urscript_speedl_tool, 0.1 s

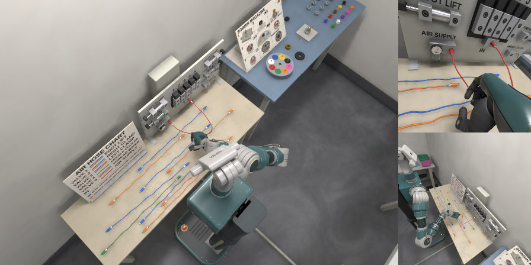R 34 1620 614, -31 95 -6, -21 -1 98, 9, tips 17 30 106, 18 64 108, 6 43 74, -10 40 67, -21 39 59. Base. Camera 1702, 4 92 39, 100 -4 0

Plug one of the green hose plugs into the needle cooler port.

speedl(in_tool([0.152, -0.174, 0.069, -0.27, -0.80, -0.75]), a=5)
rq_move(233)
set_thumb([0.000, 0.000, 0.000])
set_index([0.000, 0.000, 0.000])
set_middle([0.000, 0.000, 0.000])
set_ring([0.000, 0.000, 0.000])
set_little([0.000, 0.000, 0.000])
set_base([0.000, 0.000, 0.00])
